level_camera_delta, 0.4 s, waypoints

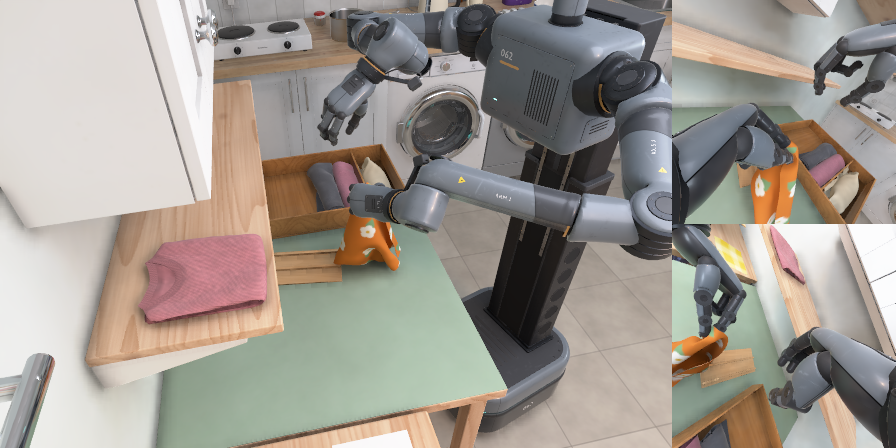R -13 517 934, -23 94 26, -75 -1 -66, 35, tips 17 21 124, 26 73 125, 6 73 125, -13 40 67. L 44 607 832, 9 53 85, 99 -1 -10, 0, tips 16 -42 124, 24 -54 126, 6 -50 124, -14 -43 56. Base. Camera 1699, -3 64 77, 100 5 0

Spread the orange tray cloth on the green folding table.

R493500518480504484501t500500500i500500500m500500500r500500500 L507480485490495500500t503483494i499510497m500506497r500500500 B500500500
